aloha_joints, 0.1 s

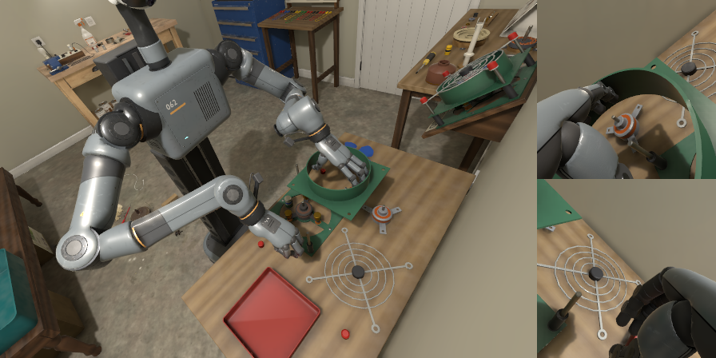R joints 30 62 -48 128 28 -73 65, 532 -163 135, 1 -1 -100, 100 6 1, 20, tips 17 30 123, 25 67 124, 6 67 124, -13 40 66. L joints 27 40 -41 122 21 -86 51, 541 101 145, -1 1 -100, -99 13 1, 96, tips 18 27 113, 32 -130 106, 6 -132 108, -20 -128 105. Torso joints 657. Base. Camera 772 -376 731, -51 47 -72, 80 57 -20
[0.474, 0.691, -0.719, 2.134, 0.367, -1.495, 0.898, 1.00, 0.018, 0.027, 0.113, 0.032, -0.130, 0.106, 0.006, -0.132, 0.108, -0.020, -0.128, 0.105, 0.517, 1.084, -0.844, 2.236, 0.493, -1.280, 1.135, 0.21, 0.017, 0.030, 0.123, 0.025, 0.067, 0.124, 0.006, 0.067, 0.124, -0.013, 0.040, 0.066, 0.657, 0.000, 0.000, 0.000]

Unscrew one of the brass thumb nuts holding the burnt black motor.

[0.476, 0.744, -0.641, 2.056, 0.446, -1.413, 0.813, 1.00, 0.025, 0.058, 0.077, 0.032, -0.130, 0.106, 0.006, -0.143, 0.099, -0.023, -0.154, 0.077, 0.594, 0.961, -0.930, 2.271, 0.419, -1.459, 1.263, 0.31, 0.017, 0.023, 0.124, 0.025, 0.070, 0.124, 0.006, 0.070, 0.125, -0.013, 0.040, 0.067, 0.657, 0.000, 0.000, 0.000]
